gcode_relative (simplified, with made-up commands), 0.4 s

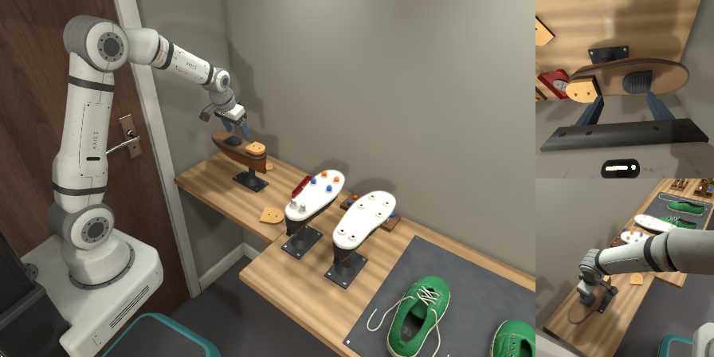R 626 -73 204, 33 -7 -94, 20 98 0, 77. Camera -224 -668 778, 70 39 -60, 48 -88 -1

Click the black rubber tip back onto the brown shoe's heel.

G91 G1 X3.9 Y19.7 Z-9.5 A-0.3 B0.1 C-0.4 S77.1
